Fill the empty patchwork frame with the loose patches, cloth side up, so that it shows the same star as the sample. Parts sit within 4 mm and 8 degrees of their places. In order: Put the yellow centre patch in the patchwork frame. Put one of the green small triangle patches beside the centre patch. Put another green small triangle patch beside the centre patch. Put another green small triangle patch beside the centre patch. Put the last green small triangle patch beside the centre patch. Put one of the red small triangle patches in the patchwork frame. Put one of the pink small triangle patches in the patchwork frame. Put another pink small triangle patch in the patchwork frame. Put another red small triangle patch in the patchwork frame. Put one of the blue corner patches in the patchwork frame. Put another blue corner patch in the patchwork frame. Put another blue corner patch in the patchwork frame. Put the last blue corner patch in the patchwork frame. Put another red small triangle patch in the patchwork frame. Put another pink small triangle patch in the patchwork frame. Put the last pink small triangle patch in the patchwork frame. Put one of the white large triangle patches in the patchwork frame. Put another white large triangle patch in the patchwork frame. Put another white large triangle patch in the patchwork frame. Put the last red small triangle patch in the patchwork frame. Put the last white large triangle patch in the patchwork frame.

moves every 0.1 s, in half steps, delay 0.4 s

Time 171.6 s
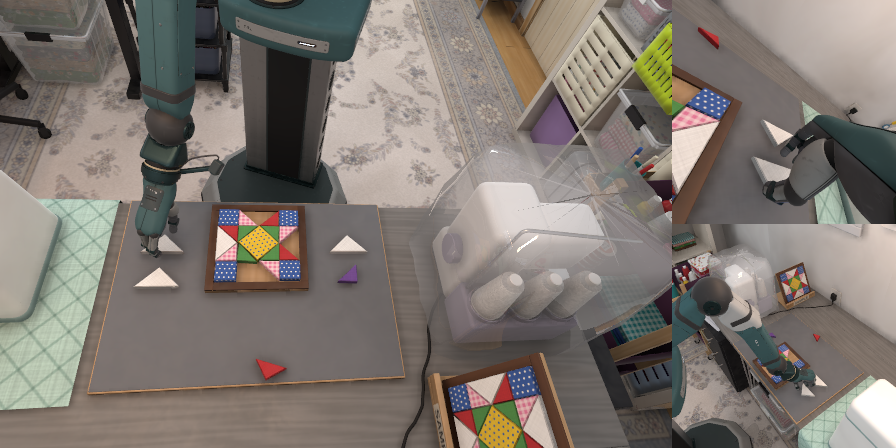C555 R441684355498600501469500405027t515518624i515576625m506543574e458550415

R500528500
R500524500t500505500i500495500
R500512500t500504500i500495500
Rt500504500i500495500
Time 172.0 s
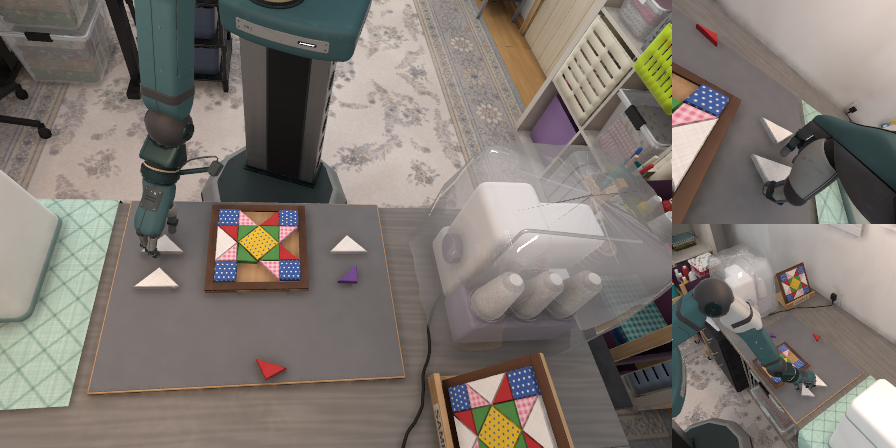C555 R440684356498600501469500405027t515518624i515576625m506543574e458550415

Ri500498500
Rt500502499i500497499m500500499
R502504501499498502500i501496499m500500497
R503504499503482512500t501504499i501495499
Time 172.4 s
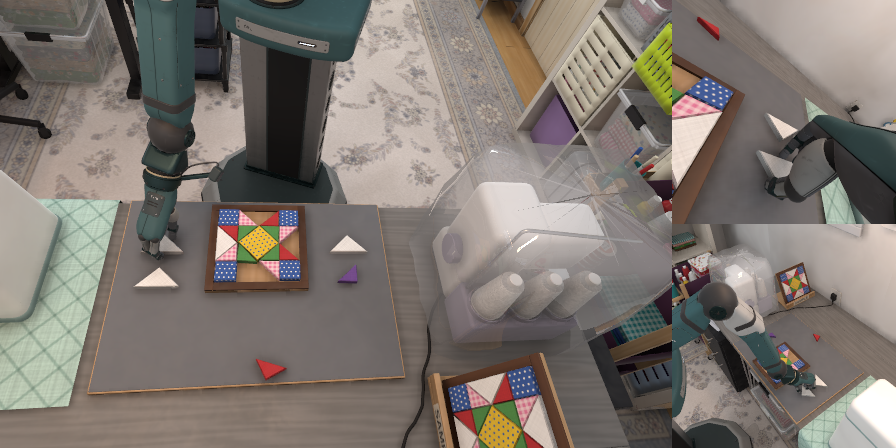C555 R440688356498600501469500405018t515524624i515570625m506543574e457553413

R504502500506464525500m500500497
R506502501505458531500t500504500m500500497
R508504502503458532500m500500497
R508504502500458533500
R505504503499458535500
